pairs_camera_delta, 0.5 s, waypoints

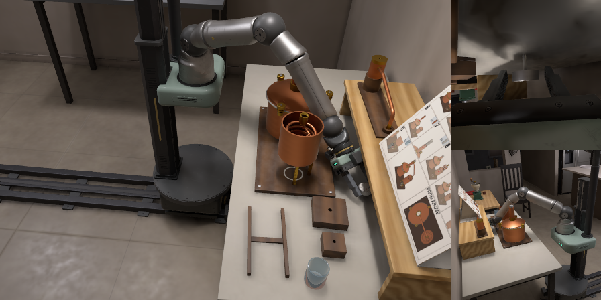R 435 120 1163, 43 89 -16, 85 -34 40, 60. Base. Camera 1596, 1 -75 -67

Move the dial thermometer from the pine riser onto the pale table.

position x=+0 y=+0 z=+0 rotation rx=+0.0 ry=+0.0 rz=+0.0 grip=-30 | base forward=+0 left=+0 turn_left=+0.0
